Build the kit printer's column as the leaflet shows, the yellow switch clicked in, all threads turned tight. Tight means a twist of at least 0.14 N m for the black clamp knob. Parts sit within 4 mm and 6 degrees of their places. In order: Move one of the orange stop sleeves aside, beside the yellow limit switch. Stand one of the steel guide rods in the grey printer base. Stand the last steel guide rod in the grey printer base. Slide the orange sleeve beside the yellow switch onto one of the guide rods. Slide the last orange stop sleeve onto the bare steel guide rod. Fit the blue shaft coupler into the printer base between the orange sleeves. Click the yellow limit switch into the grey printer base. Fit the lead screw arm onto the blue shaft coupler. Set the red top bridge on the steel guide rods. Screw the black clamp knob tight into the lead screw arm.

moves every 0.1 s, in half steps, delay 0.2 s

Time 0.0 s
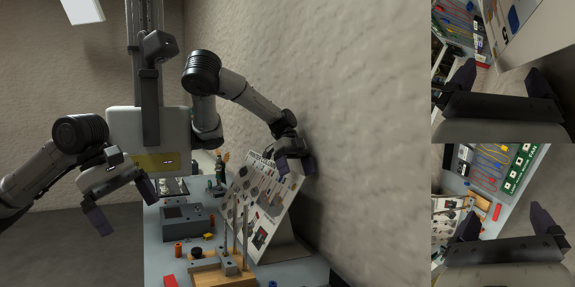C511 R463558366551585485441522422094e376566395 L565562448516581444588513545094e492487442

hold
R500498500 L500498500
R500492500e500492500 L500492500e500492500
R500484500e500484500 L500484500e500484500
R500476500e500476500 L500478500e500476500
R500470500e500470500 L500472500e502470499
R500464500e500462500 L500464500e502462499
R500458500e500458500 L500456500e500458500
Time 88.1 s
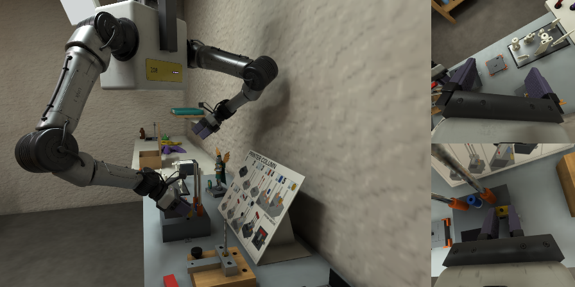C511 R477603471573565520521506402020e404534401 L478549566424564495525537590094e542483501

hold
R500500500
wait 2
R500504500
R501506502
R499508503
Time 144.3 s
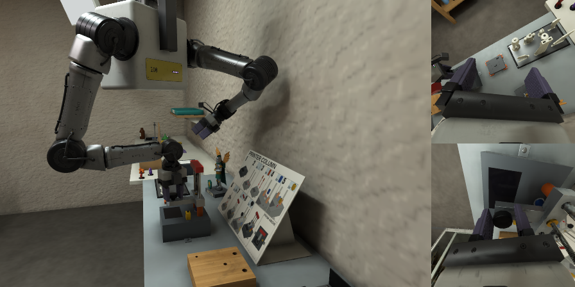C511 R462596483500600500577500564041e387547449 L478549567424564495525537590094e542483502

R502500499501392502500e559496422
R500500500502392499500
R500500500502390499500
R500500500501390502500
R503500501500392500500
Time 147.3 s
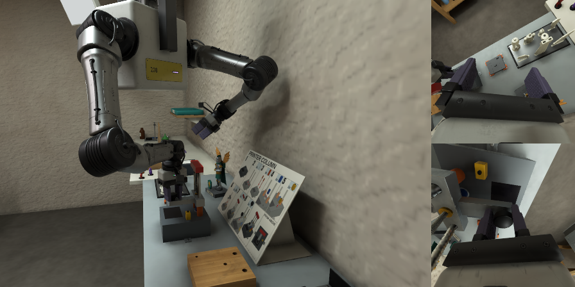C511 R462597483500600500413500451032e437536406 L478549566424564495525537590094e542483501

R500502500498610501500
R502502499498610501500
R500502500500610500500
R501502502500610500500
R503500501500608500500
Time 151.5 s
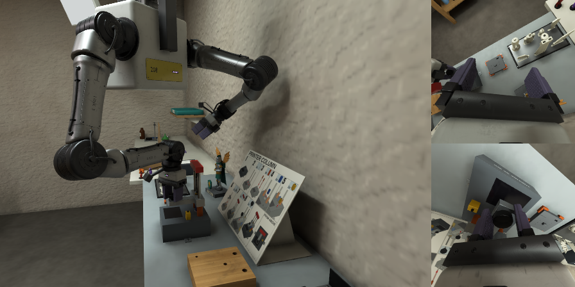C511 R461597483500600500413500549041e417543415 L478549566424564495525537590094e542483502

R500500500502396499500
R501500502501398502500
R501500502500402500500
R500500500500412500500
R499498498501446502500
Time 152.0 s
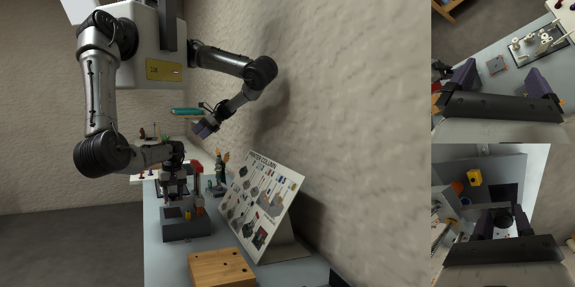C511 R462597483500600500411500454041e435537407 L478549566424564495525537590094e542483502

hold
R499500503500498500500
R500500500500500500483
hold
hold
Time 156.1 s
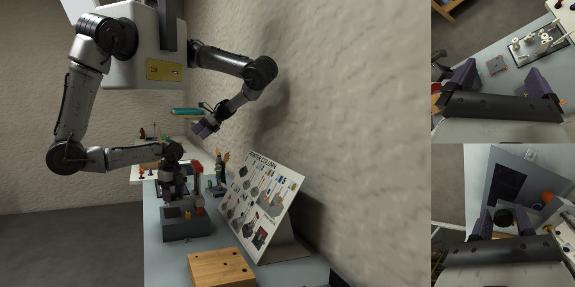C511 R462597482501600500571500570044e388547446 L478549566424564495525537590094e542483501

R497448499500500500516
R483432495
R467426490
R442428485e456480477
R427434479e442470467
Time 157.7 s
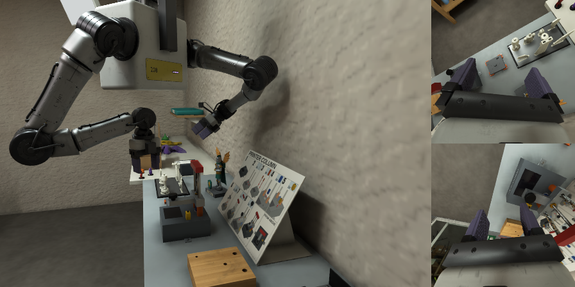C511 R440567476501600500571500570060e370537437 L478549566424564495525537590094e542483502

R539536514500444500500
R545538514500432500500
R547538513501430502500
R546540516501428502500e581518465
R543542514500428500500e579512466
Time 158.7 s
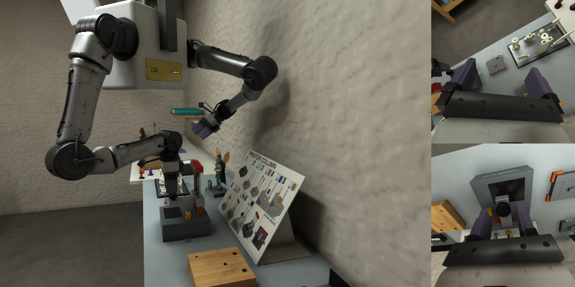C511 R460589483500600500468500595048e403546424 L478549566424564495525537590094e542483501

R502530499500496500476
R500518500
hold
hold
hold
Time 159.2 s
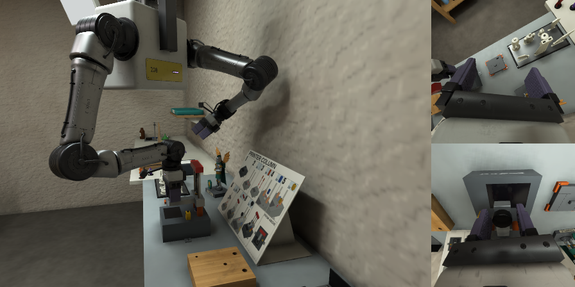C511 R462597483500600500458500591048e406546424 L478549566424564495525537590094e542483501

hold
hold
hold
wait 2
R500500500500526500500
R500500500500556500500
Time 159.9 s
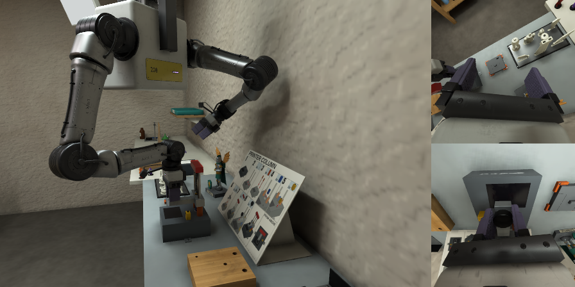C511 R462597483500600500458500591032e406546424 L478549566424564495525537590094e542483501

R499500498500574500500
R501502497500582500500
R501502497500582500500e460504548
R501502497498580501500
R501500497498570501500
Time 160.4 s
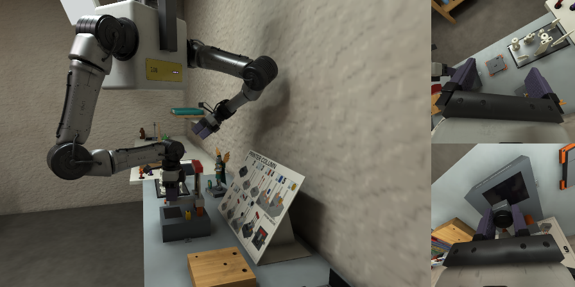C511 R461597484500600501512499599033e398547432 L478549567424564495525537590094e542483502

R499500498499562498500
R499500498499554498500
R499502498500546500500
R501502497500538500500
R499500498498532501500
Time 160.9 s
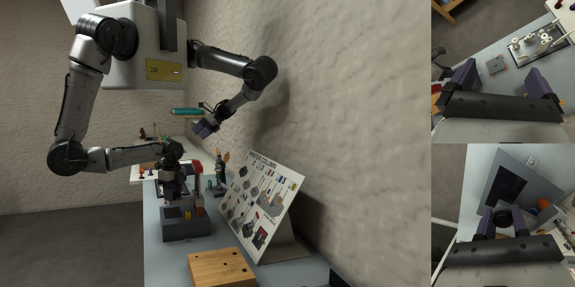C511 R461597484500600500564500577032e390547444 L478549567424564495525537590094e542483501

R499500498498520501500
hold
hold
R501500496500500500500e503500490
R502500493500496500512
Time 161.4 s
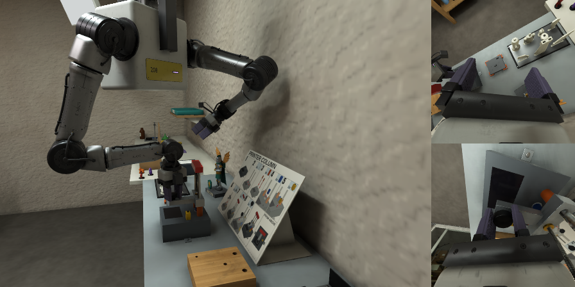C511 R461597484500600500576500565032e387547450 L478549567424564495525537590094e542483501

hold
hold
hold
hold
hold
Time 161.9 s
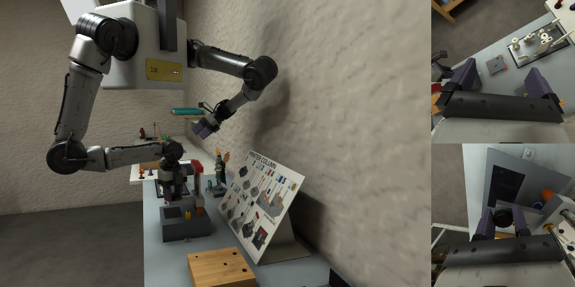C511 R462597483500600500575500566039e388547448 L478549566424564495525537590094e542483501

R499496503
R498478501
R498454501500500500516
R486436496
R467428490
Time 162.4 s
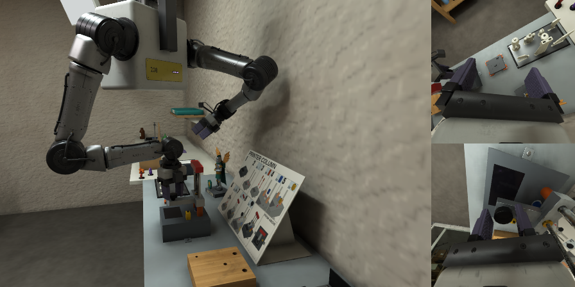C511 R461593483500600500575500566044e387547448 L478549566424564495525537590094e542483501

R441428483
R425434480e437468467
R427444479
R438454481
R457468487
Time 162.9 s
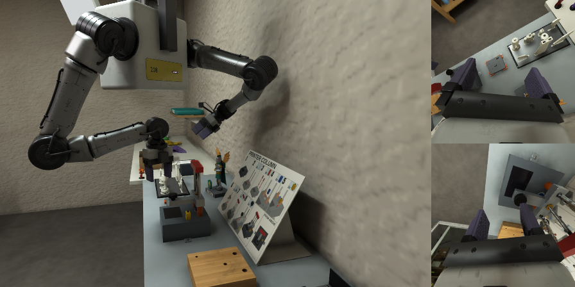C511 R448575479500600500575500566060e377542445 L478549566424564495525537590094e542483502

R474480492
hold
R497498499
hold
hold
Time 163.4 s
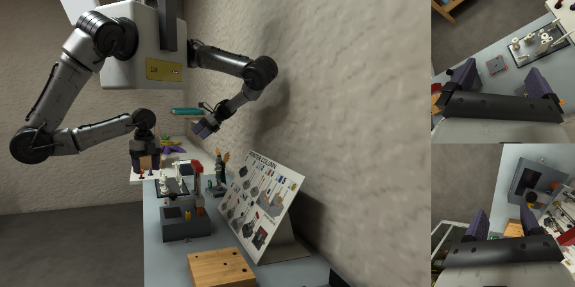C511 R440568477500600500575500566060e368536440 L478549566424564495525537590094e542483502

hold
hold
hold
hold
hold
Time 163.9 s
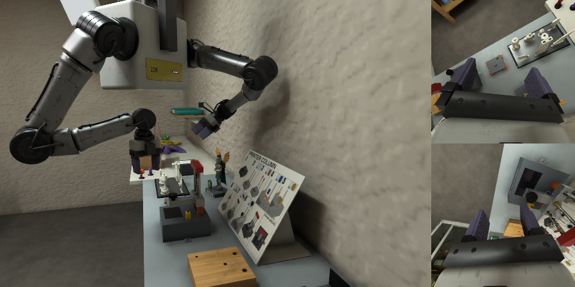C511 R440568477500600500575500566060e368536440 L478549566424564495525537590094e542483502

hold
hold
hold
hold
hold
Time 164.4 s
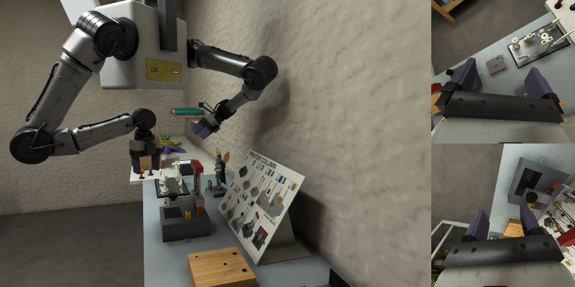C511 R440568477500600500575500566060e368536440 L478549566424564495525537590094e542483502

done
